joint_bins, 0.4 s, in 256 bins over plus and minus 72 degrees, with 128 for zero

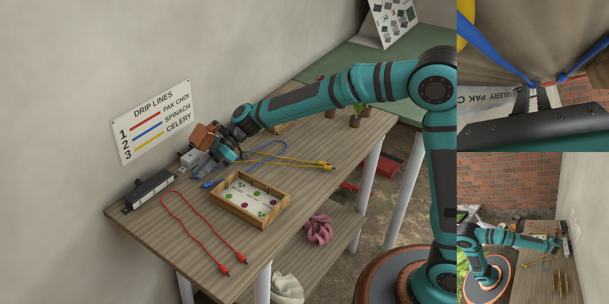R joints -24 14 109 70 49 -105, 698 455 18, 8 82 -57, -99 11 0, 14. Camera -143 924 863, 64 -45 -63, -60 -80 -4

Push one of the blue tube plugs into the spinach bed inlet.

128 127 123 116 132 137 1
